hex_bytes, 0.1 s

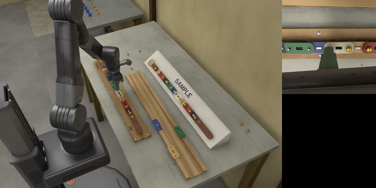R -182 965 1044, 1 100 0, 48 0 -88, 0. Base. Camera 1020, -4 70 71, 100 5 0

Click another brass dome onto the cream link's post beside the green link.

7FE8018158017F77FFFEF800800800
